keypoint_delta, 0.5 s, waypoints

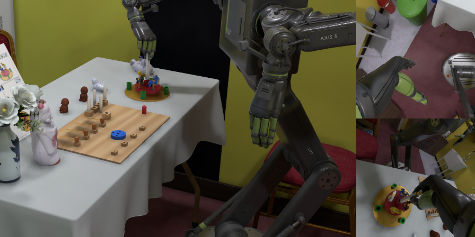R -81 737 2242, 0 100 -4, 59 -3 -81, 0, tips 17 39 124, 18 58 125, 6 45 62, -11 43 56, -22 42 51. L 263 606 1358, 38 83 42, 55 -56 62, 96, tips 15 12 123, 21 -106 124, 4 -106 125, -13 -107 122, -28 -104 102. Base. Camera 1635, 2 41 91, 100 -6 0

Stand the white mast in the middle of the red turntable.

R501508501500501499500500499t504524489i502477489m500499501r500500500l500500500 L500500500 B500500500
